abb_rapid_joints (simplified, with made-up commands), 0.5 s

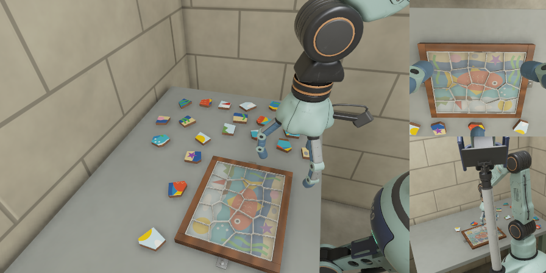R joints -13 -6 133 -2 45 -45, 288 68 207, 1 0 -100, 50 87 1, 102, tips 0 -60 146, 51 29 147, -51 29 147. Torso joints 276. Base. Camera 315 467 580, 29 -71 -64, -94 -33 -5
MoveAbsJ [-13.2,-6.4,133.4,-2.4,44.7,-45.2], v10, fine, tool0;
g_MoveTo 101.6;
Set_thumb [0.0,-59.9,146.5];
Set_index [50.6,28.9,146.7];
Set_middle [-50.7,28.9,146.7];
Set_torso [275.7];
Set_base [0.0,0.0,0.0];

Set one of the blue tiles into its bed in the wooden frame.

MoveAbsJ [-9.3,-5.6,133.9,-1.8,43.7,-51.0], v50, fine, tool0;
g_MoveTo 79.3;
Set_thumb [0.0,-46.5,146.3];
Set_index [41.4,23.3,146.8];
Set_middle [-41.4,23.3,146.7];
Set_base [0.1,0.3,0.0];
